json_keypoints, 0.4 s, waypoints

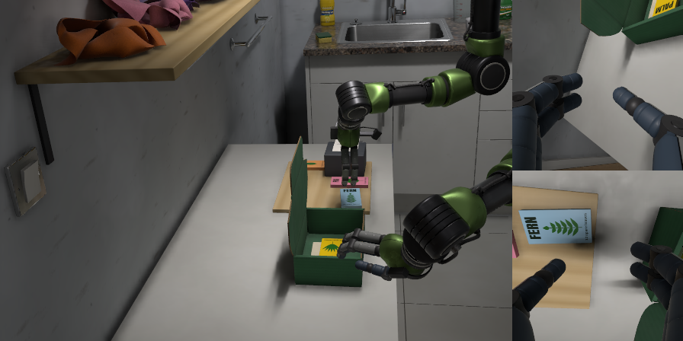R 409 -238 123, 5 2 -100, 9 100 3, 67, tips 0 -42 145, 12 41 147, -12 41 147. L 508 294 201, 59 -71 -39, -60 -6 -80, 31, tips 0 25 145, 12 -24 147, -12 -24 147. Base. Camera 719 1266 822, -4 -91 -40, -99 8 -8
{"right": {"points": [402.8, -240.7, 242.4, 405.1, -281.3, 121.5, 412.5, -195.1, 123.7], "thumb": [0.0, -42.2, 145.3], "index": [11.5, 41.4, 146.9], "middle": [-11.5, 41.5, 146.8]}, "left": {"points": [436.9, 379.2, 247.0, 492.4, 292.6, 180.1, 522.9, 295.6, 221.1], "thumb": [0.0, 24.7, 145.3], "index": [11.5, -23.6, 146.6], "middle": [-11.5, -23.6, 146.6]}, "base": [0.0, 0.0, 0.000]}

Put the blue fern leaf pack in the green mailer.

{"right": {"points": [371.7, -275.0, 241.6, 366.8, -304.4, 117.6, 426.1, -243.1, 130.7], "thumb": [0.0, -41.9, 145.3], "index": [11.5, 41.6, 146.9], "middle": [-11.5, 41.7, 146.8]}, "left": {"points": [436.9, 379.3, 247.0, 492.2, 292.7, 179.9, 523.0, 295.7, 221.2], "thumb": [0.0, 24.8, 145.5], "index": [11.5, -23.9, 146.7], "middle": [-11.5, -23.9, 146.7]}}
